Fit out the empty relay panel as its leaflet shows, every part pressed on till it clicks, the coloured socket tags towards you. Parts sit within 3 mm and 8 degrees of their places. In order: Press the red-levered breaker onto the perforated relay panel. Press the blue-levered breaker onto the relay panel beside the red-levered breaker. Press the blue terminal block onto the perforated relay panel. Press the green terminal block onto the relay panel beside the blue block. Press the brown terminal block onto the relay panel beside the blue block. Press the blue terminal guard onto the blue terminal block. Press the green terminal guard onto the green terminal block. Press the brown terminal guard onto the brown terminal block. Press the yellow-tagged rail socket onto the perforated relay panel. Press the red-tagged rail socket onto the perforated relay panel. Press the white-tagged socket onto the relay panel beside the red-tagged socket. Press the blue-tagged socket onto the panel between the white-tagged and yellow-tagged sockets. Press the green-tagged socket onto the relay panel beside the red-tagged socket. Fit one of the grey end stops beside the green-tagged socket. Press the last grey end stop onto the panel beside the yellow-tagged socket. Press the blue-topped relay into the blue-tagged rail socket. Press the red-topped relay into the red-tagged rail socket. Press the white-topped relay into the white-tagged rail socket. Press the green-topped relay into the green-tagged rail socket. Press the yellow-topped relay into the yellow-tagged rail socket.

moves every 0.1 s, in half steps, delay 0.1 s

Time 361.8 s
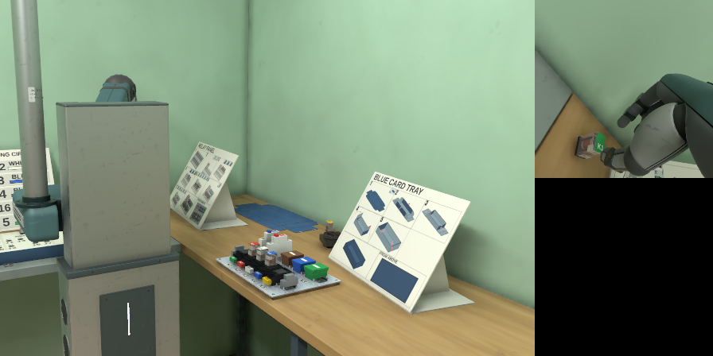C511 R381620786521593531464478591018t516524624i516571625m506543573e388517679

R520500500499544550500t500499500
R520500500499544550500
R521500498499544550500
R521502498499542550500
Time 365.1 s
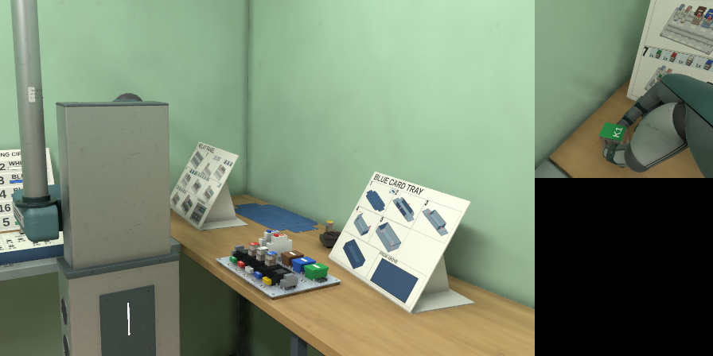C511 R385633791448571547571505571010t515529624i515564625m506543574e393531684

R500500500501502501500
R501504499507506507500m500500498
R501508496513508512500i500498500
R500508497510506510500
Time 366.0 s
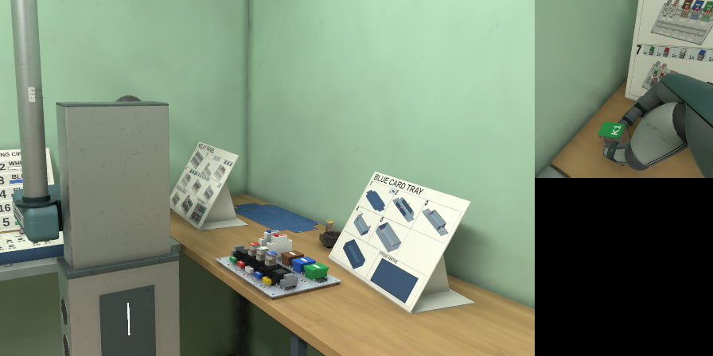C511 R385633791446564554573505568008t515530625i515564626m506544571e393533685

Rt500498500i500502500
Rt500496500i500504500
Rt500490500i500511500m500500501
R500496500m500500502
R500470500
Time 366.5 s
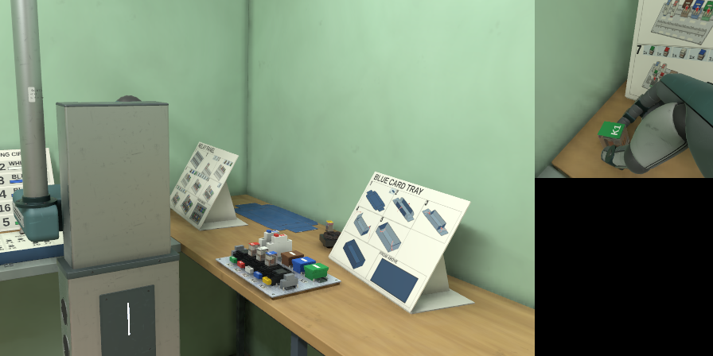C511 R385634791446564554573505568019t515523625i515570626m507544571e393533685

R500446500500498497500m500500502
R499444501497488480500m500500502
R496458501495474462500
R490470502496464449500
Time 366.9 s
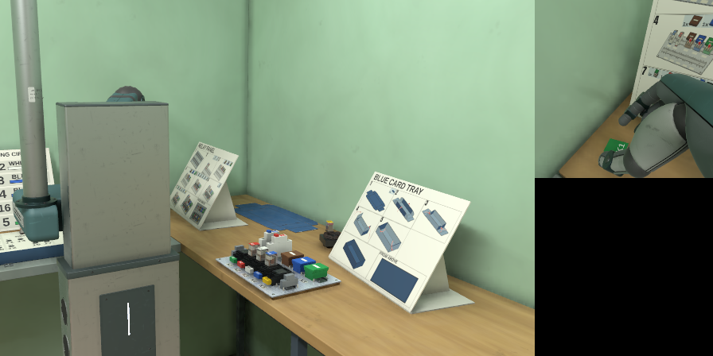C511 R385624791449570550569499572025t515519625i515575626m507543574e393526683

R487476499496460443500
R486482497498458442500
R483490497498456442500
R483494497496456443500
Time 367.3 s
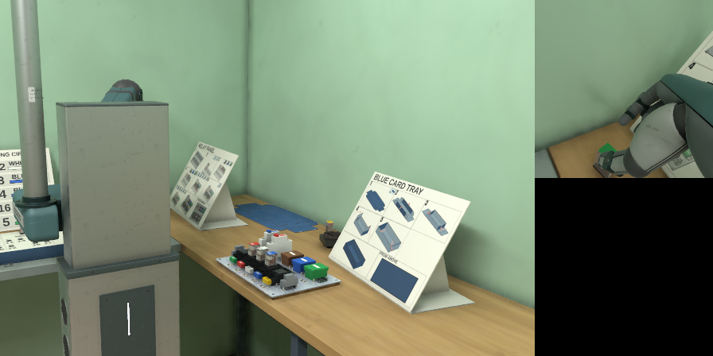C511 R383620790470589536539477589025t515519625i515575626m506543574e392521681

R482496496496456443500
R483496495496454443500
R481498493498454445500
R481498493499454446500
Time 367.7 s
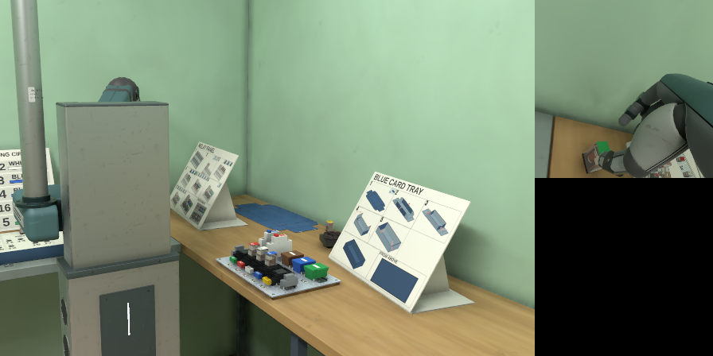C511 R381620789500596528495472596025t515519625i515575626m506543574e389519680

R481498493500452445500
R484500493499454446500
R487502493499456449500
R489500495501460456500
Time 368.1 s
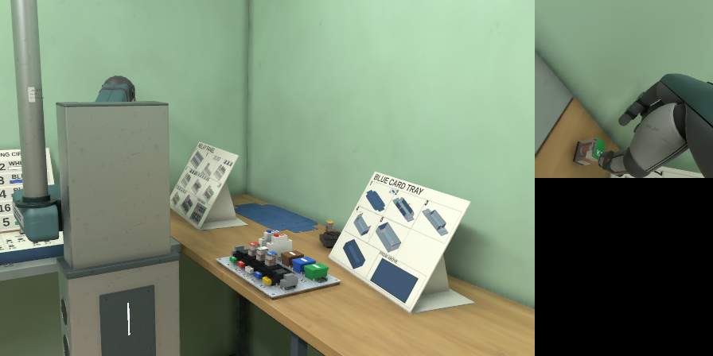C511 R379619787528590533453483587025t515519625i515575626m506543574e386518680

R491500494501466462500
R496502496501474470500
R499502499500482480500
R499502499500490489500
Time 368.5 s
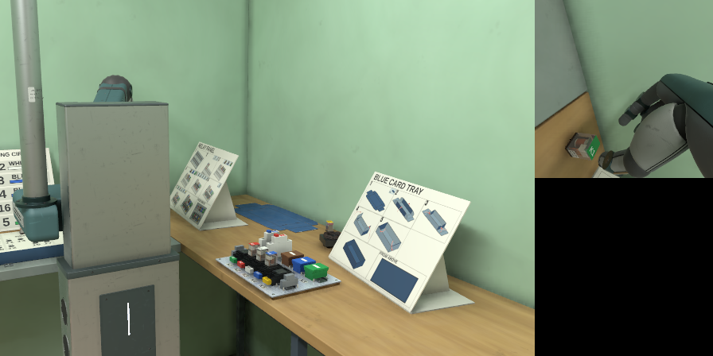C511 R378619787542581542432498573025t515519625i515575626m506543574e385518679

hold
hold
hold
R516516515499504501500
R530534526499506501500
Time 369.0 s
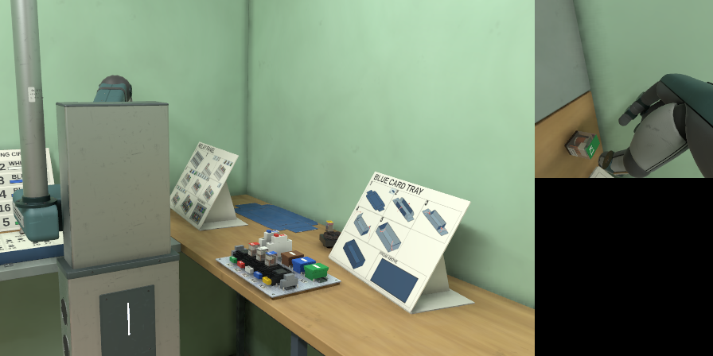C511 R378619787543579543430500571025t515519625i515575626m506543574e384518679

R527546524501506501500
R516548512
R504540504
R501532501500500500500
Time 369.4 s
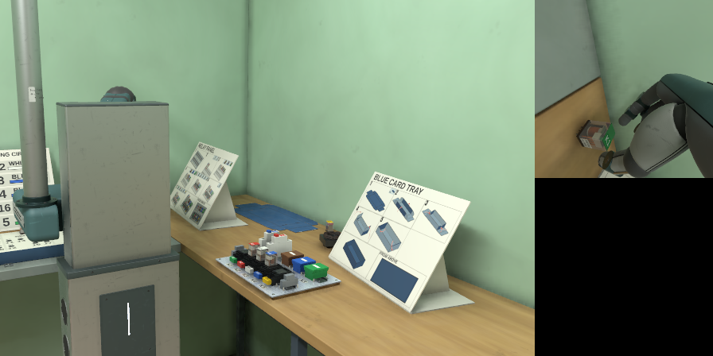C511 R383628791544580541432500574025t515519625i515575626m506543574e386527683

R500518500
hold
hold
hold
